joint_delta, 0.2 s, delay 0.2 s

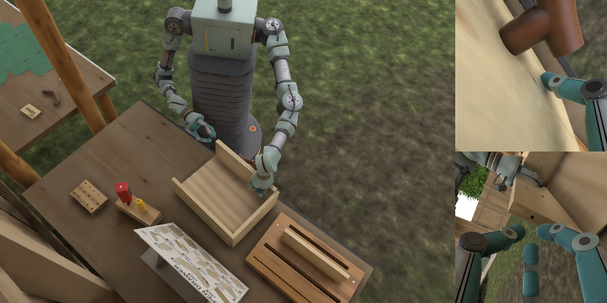R joints 2 19 -26 120 66 -37 155, 448 8 880, 59 80 -9, -6 -7 -100, 16, tips 0 -16 147, 14 8 147, -13 8 147. L joints 76 23 -81 44 -133 100 133, 651 265 821, 0 0 -100, -81 59 0, 10, tips 0 20 145, 4 -9 141, -5 -9 140. Torso joints 354. Base. Camera 1275 190 2141, -51 -6 -86, -15 99 2

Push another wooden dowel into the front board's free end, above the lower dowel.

R491512507516503497507501t500500500i500500500m500500500 L500499500498501499498490t500501500i499500500m501500500
